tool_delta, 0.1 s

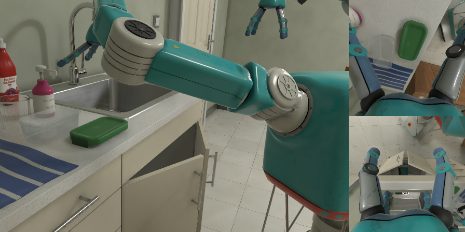R 300 35 964, 0 100 0, -93 0 -35, 126, tips 0 -73 123, 72 0 123, 0 72 123, -72 0 123. L -188 155 768, -9 100 -1, 81 8 58, 126, tips 0 104 100, 104 0 100, 0 -104 100, -104 0 100. Camera 1238, 2 33 94, 100 -6 0

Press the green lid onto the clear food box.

R500500500 L496478522503500494500t500500499i502500499m500498499r498500499
